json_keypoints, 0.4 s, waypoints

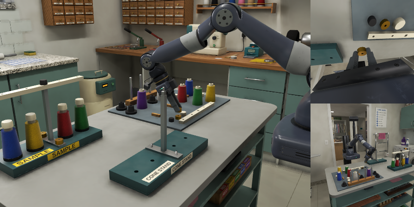R 562 80 892, -47 -19 -86, 36 -93 0, 27. Base. Camera -34 1047 1274, 56 -77 -31, -81 -59 -1
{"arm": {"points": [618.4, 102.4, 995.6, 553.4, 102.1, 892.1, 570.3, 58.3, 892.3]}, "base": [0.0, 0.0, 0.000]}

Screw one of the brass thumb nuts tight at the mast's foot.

{"arm": {"points": [583.7, 251.2, 1016.3, 522.4, 244.1, 912.9, 527.8, 224.6, 913.0]}}
